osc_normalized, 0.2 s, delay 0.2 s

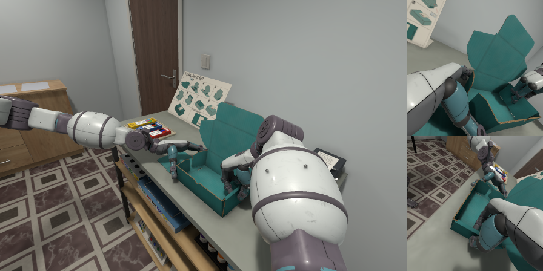R 742 -135 57, 0 -17 -98, -1 98 -17, 6, tips 22 40 152, 23 79 154, 9 55 84. L 741 78 35, 5 -90 -44, -100 -3 -5, 119, tips 22 33 141, 30 -148 142, 6 -148 143. Base. Camera 346 -378 509, 61 63 -48, 74 -67 5

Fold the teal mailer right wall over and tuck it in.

[0.003, -0.005, 0.002, 0.214, 0.009, 0.002, 0.99, 0.000, 0.013, -0.007, 0.001, -0.009, -0.006, 0.000, 0.000, 0.000, 0.000, 0.000, 0.000, 0.000, 0.000, 0.000, -1.00, 0.000, 0.000, 0.000, 0.000, 0.000, 0.000, 0.000, 0.000, 0.000, 0.000, 0.000, 0.000]
